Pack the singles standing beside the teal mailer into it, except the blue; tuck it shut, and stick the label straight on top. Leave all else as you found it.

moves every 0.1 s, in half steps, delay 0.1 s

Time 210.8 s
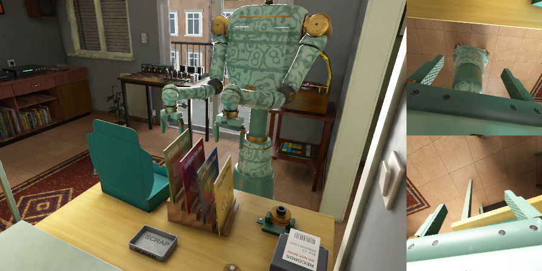C524 R460634557499600500582501443110e517580603 L529621504500600501418500557110e594573535

hold
L498496499
L493488492498500504500
L482472479494502506500e497492476
L471452466491504509500e496484457
L462432457488504514500e494476444
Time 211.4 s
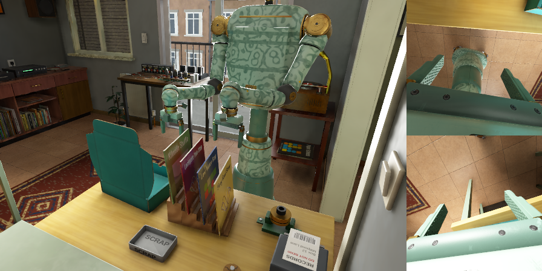C524 R460634557499600500582501443110e517580602 L526617501497600498418499558110e593572532

L457414449486506517500e495466434
L454398447484508516500e494454424
R502498501 L455384448484510516500e493442412
L463376450482512515500e498432408
L473368453482512515500e503418406
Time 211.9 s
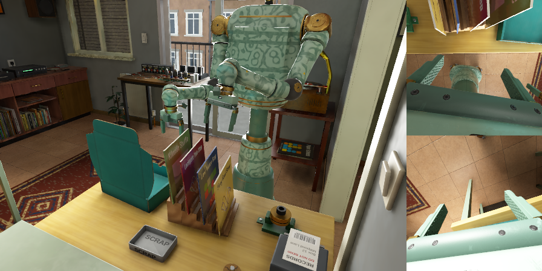C524 R460634557499600500582501443110e517580602 L514590487482597484423496564110e591562513

L485370460483510511500e508406411
L498372467485508507500e513392414
L512376470485506503500e521384420
L529386472488502498500e528380433
L543394476491500495500e535378444
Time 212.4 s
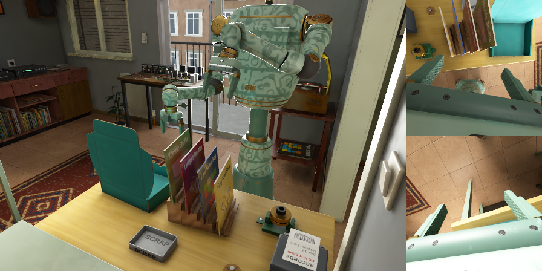C524 R460634557499600500582501443110e517580602 L513556477473592470429502570110e594535489

L553402479494496494500e542382457
L560412483495492493500e550386468
Re500498500 L563422484497488494500e548394479
L564432487499486493500e550406488
L562442491501486494500e543418496
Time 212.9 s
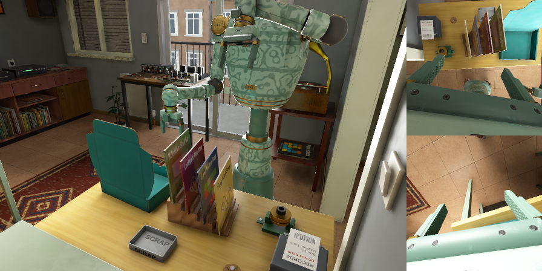C524 R460634557499600500582501443110e517579602 L528532471480591463424510565110e606504479

L556452494501486494500e543432501
L548462496502488496500e535448503
L538472498502490496500e529458505
L526480498501492498500
L513488500501496498500
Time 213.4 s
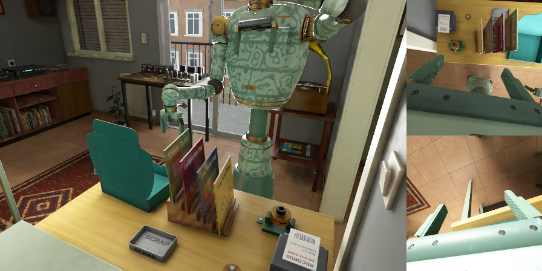C524 R460633557499600500582501443110e517580603 L541522470488592462418512556110e617487479

hold
hold
L500500500
R497498501499500502500 L502500501
R486492497499498506500
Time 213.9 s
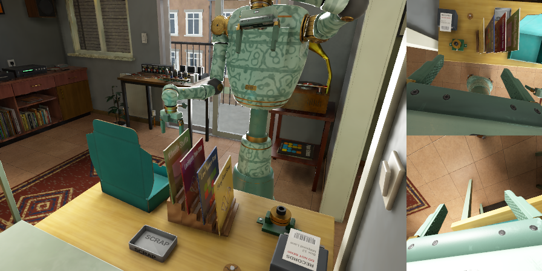C524 R460634557499600500582501443110e517580603 L542521470489592462418513555110e618485479

R471482491500496513500e488498500
R452470483496492523500e481498506
R434454475493490533500e476498507
R419436465493488542500e469496506
R412420456492484548500e465494506
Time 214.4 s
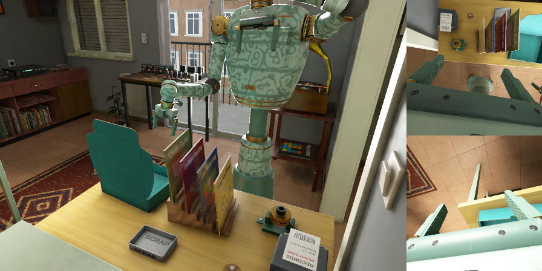C524 R448625553478598496584517448110e514580603 L542521470489592462418513555110e618485479

R407398445487480557500e458492509
R409376432483476564500e454490513
R422354418480472566500e448488515
R440334406475466571500e443484517
R470318397471460573500e441482520
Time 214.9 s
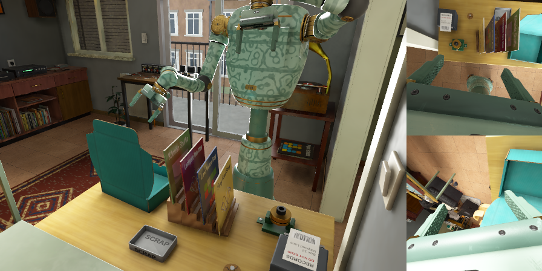C524 R424592534433569474573556461110e501577606 L542521470489592462418513555110e618485479

R504310393469454574500e440478522
R532316396471448573500e440472522
R543328409476448573500e441468516
R548336421482450575500e442466509
R555348432486452576500e444462506
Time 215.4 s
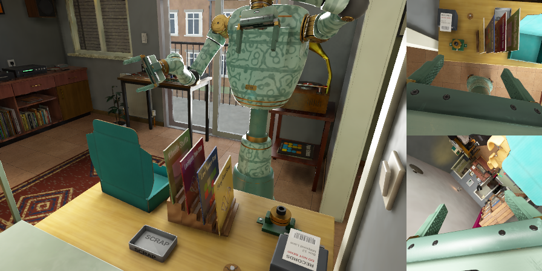C524 R429544507427507432538587469110e485570610 L542521470489592462418513555110e618485479

R565360444489454578500e448458503
R571374454493458580500e452456501
R574388465494460581500e453454499
R578406474496460582500
R583426486501460582500
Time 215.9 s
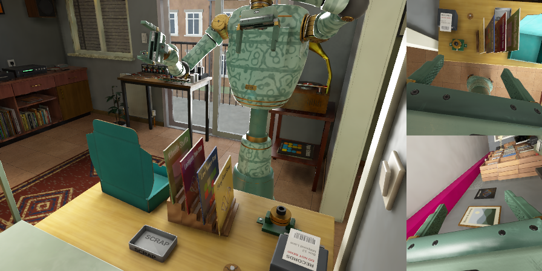C524 R447510494472463411481592467110e471558610 L542521470489592462418513555110e618485479

R583450495501462581500
R579470505502462579500
R570490513507466575500
R561506522508466573500
R545518529510468569500
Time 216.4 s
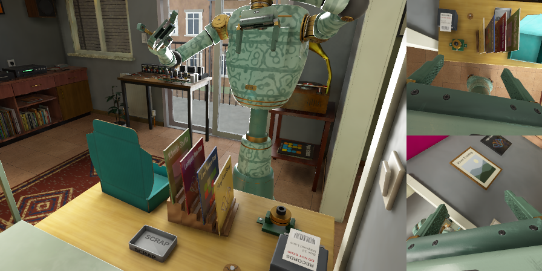C524 R468501494531468410435562456110e461545611 L542521470489592462418513555110e618485479

R533530536512470566500
R519538540514472562500
R506542544514474558500
R496542545514478553500
R488540546514480549500
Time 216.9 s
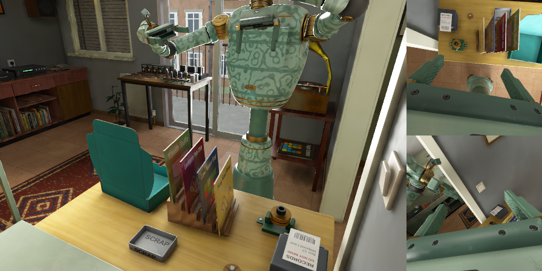C524 R474511505561506421423526442110e454533614 L542521470489592462418513555110e618485479

R482536545513482543500
R479534543513484539500
R477530542514486533500
R477524538512488527500
R478520531510490524500
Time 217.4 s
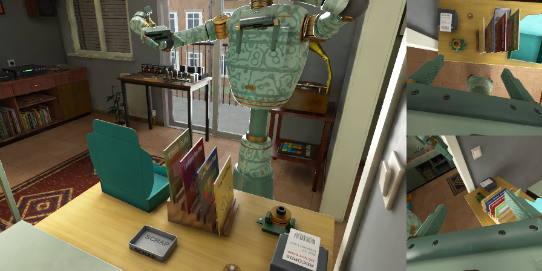C524 R468520516564538434427506432110e451524618 L542521470489592462418513555110e618485479

R482516524508492518500
R488510518507496513500
R494506511502498508500
hold
hold
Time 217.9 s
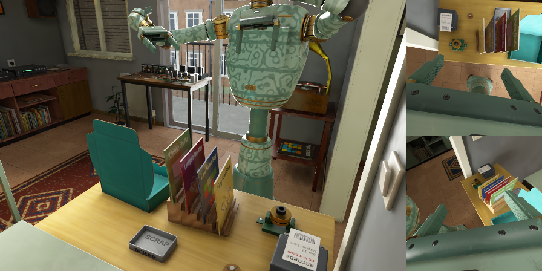C524 R464524521562550439430500429110e450521620 L542521470489592462418513555110e618485479

hold
hold
hold
R502496501
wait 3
B500499500
B502496502
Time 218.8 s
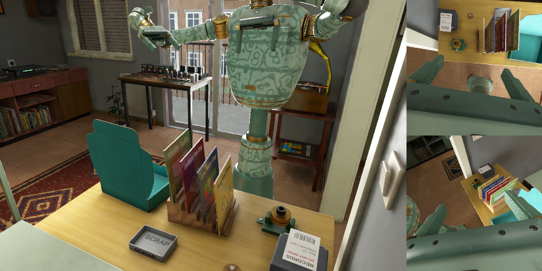C524 R464523521562550439430500429110e450521620 L542521470489592462418513555110e618485479

B506491504
B509486506
B512481508
B515476511
B517472513
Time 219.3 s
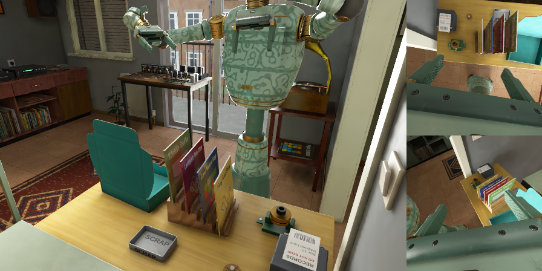C524 R459523520562550440431500428110e443521618 L538521470489592462417512554110e614485480

R499500502 B520468514
B522464516
B524461517
B525460518
B527458519
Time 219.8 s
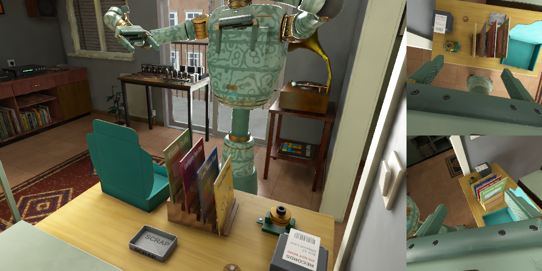C524 R442523514566550444435500424110e420521611 L523521468491592462414512549110e599485483

B528456519
B528456519
B527457519
B527457519
B526458519
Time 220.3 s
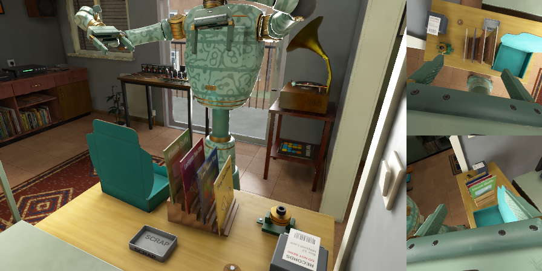C524 R420524504570550449441500419110e391521600 L504521465494592461410513543110e579485485

B525460518
B523463516
B521466515
B519470514
B516474512
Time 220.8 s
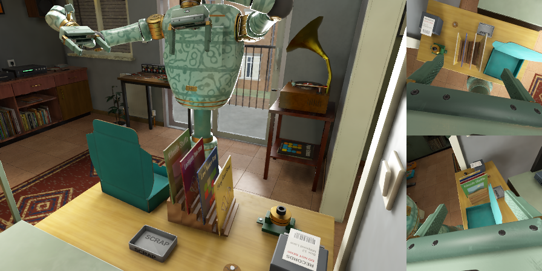C524 R401524495573550453446500416110e366521588 L487521461497592461408513537110e561485486

B513478509
B510483507
B507488505
B504493503
hold
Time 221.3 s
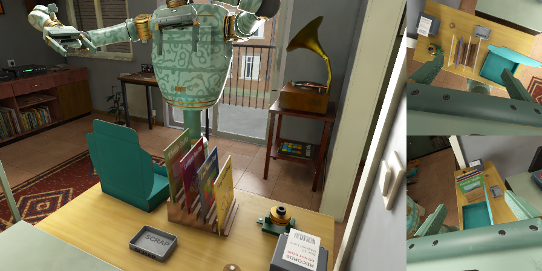C524 R391524489575550456449500414110e354521582 L479521458498592461407513533110e552485486

hold
hold
hold
hold
hold
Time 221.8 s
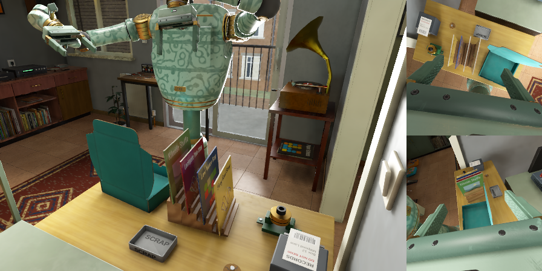C524 R392523489575550456449500414110e353521582 L479521458498592461407512533110e551485486

R500504500 L500504500e501496503
R502514501e499512502 L502516501e503496506
R504526502e498522504 L502528501e505504507
R502538501e498532504 L501536503e505514507
R499548502e498538504 L499546502e503522506
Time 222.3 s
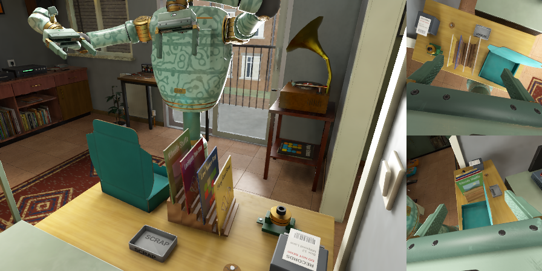C524 R392527489575550456449500414110e353524582 L479524458498592461407513533110e552485487

R497550501e498542504 L500550500e503528504
R500544500e499540502 L500544500e503530504
R502544501e499540502 L502542501e501532503
R502540501e498538499 L502538501e501530503
R500538500e498538499 L502538501e501530503
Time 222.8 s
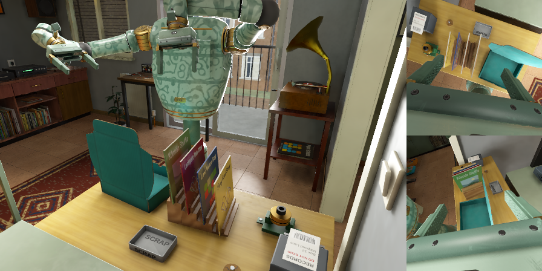C524 R391540489575550456449500414110e352534582 L479537458498592461407513533110e552493488

R500538500e498540499 L499542502e501532503
R500542500e497542501 L500544500e499534502
R502544501e497544501 L500544500e500536500
R502542501e497542501 L502542501e500534500
R499538502e497540501 L501538503e500532500
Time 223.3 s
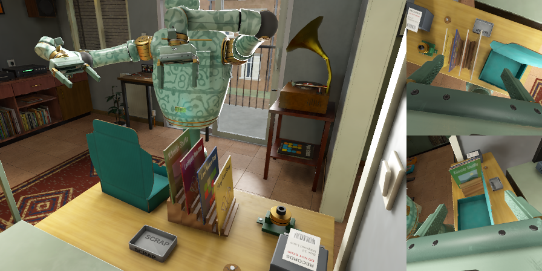C524 R391552489575550456449500414110e352546582 L479549458499592461407513533110e552502488

R501538503e497538501 L501538503e500532500
R502540501e497538501 L500538500e500530500
R500536500e498536499 L500534500e499526502
R499534502e497536501 L502534501e501526503
R501526503e496534498 L501528503e500524504
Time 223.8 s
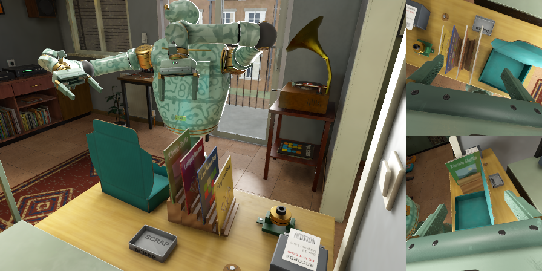C524 R391562489575550456449500414110e351556583 L479559458498592461407513533110e552510489

R502514501e496522498 L501514503e500512504
Le500500504
hold
R501502503
hold
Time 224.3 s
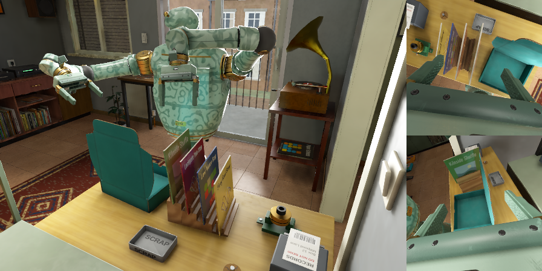C524 R392566489575550456449499414110e351561582 L479563458498592461407513533110e552513490

hold
R504524493500500500460 L497520501500500500460
R507546483500500500460 L495538504500502500460
R507554479500500500460 L495544504500502500460
R505550482500502500460 L495538502500502500460
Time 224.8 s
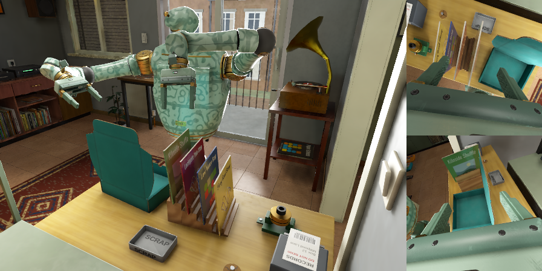C524 R392571488575550456449500414078e352563581 L479567459498592461407513534078e552515489

R505530491499502502460 L496524503500500500460
R503510499499500502488 L500508504500500500488
hold
hold
L503520499
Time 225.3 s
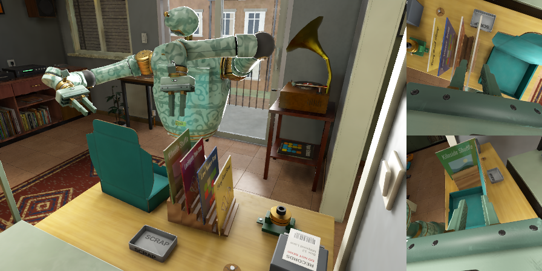C524 R393578485574550456449499414028e353566580 L478573459498592461407513534028e551517487

L505544498
L508564498
L509572496
L508566498
L507556499
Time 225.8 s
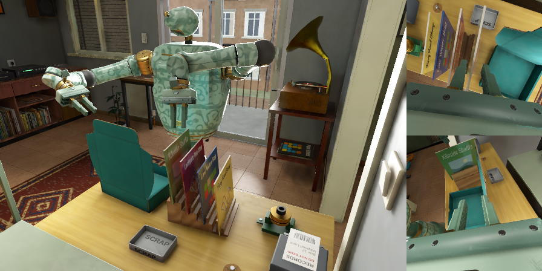C524 R393578485574550456449499414028e353566580 L479586459498592461407513534028e552524485

R499498502 L507546499
L504536500
L502520501
hold
hold
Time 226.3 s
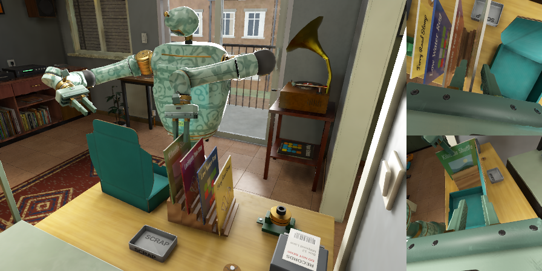C524 R393578485574550456449499414028e352566580 L480597458498592461407513534028e553531483

hold
hold
hold
L502498501
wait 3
L500500500500500500472
hold
hold
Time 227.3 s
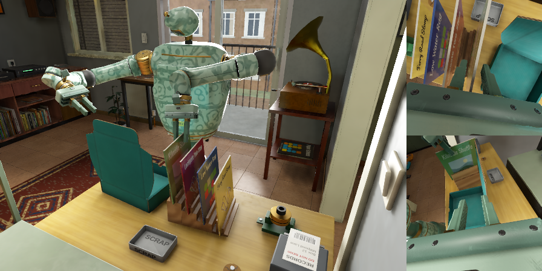C524 R393578485574550456449499414028e353566580 L481597458498592461407513534024e553531483

hold
hold
hold
L499486502
L496462503
L494438503
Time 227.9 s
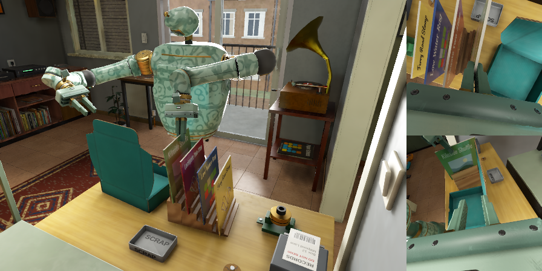C524 R393578485574550456449499414028e353566580 L480595458498592461407513534004e553530483

L493424505
L492430511501498503500
L488452521502496505500
L480478544508494511500
L470502572514490519500
